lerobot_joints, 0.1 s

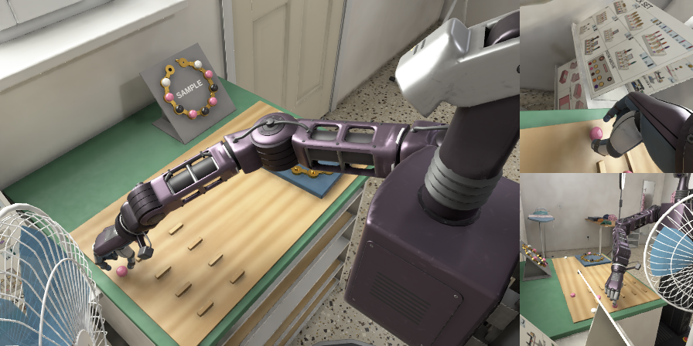R joints 77 -8 -103 56 67 -40 32, 551 203 37, -1 0 -100, 71 71 0, 20, tips 12 17 105, 13 62 106, 6 36 62, -8 33 55, -18 33 49. Torso joints 580. Base. Camera 18 370 793, 45 -54 -71, -77 -64 0
{"j1.pos": 77.2, "j2.pos": -8.1, "j3.pos": -103.4, "j4.pos": 55.5, "j5.pos": 66.7, "j6.pos": -40.0, "j7.pos": 31.8, "grip.pos": 25, "thumb_x.pos": 12.4, "thumb_y.pos": 16.6, "thumb_z.pos": 104.5, "index_x.pos": 12.6, "index_y.pos": 61.9, "index_z.pos": 105.6, "middle_x.pos": 5.6, "middle_y.pos": 36.3, "middle_z.pos": 62.3, "ring_x.pos": -8.5, "ring_y.pos": 33.4, "ring_z.pos": 55.2, "little_x.pos": -18.2, "little_y.pos": 33.4, "little_z.pos": 49.4, "t1.pos": 579.9, "forward.pos": 0.0, "left.pos": 0.0, "turn_left.pos": 0.0}

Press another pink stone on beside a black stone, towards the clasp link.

{"j1.pos": 76.0, "j2.pos": -8.0, "j3.pos": -101.7, "j4.pos": 55.1, "j5.pos": 65.2, "j6.pos": -40.6, "j7.pos": 31.1, "grip.pos": 25, "thumb_x.pos": 12.4, "thumb_y.pos": 16.4, "thumb_z.pos": 104.5, "index_x.pos": 12.6, "index_y.pos": 61.8, "index_z.pos": 105.6, "middle_x.pos": 5.6, "middle_y.pos": 36.4, "middle_z.pos": 62.4, "ring_x.pos": -8.5, "ring_y.pos": 33.4, "ring_z.pos": 55.2, "little_x.pos": -17.6, "little_y.pos": 33.4, "little_z.pos": 48.7, "t1.pos": 580.2, "forward.pos": 0.0, "left.pos": 0.0, "turn_left.pos": 0.0}
